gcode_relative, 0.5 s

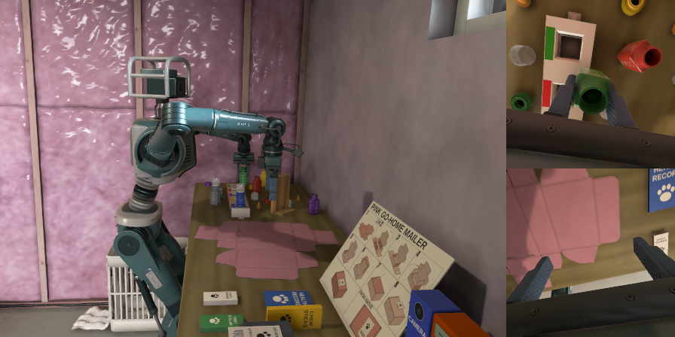R 434 -416 1081, 0 0 -100, 0 -100 0, 110. L 386 455 940, 2 25 -97, 100 -3 1, 39. Base. Camera 283 -1680 1424, 7 98 -21, 100 -6 4

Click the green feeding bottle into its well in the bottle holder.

T2 G91 G1 X-39.5 Y41.8 Z-7.0 A-0.2 B0.3 C3.8 S30.3
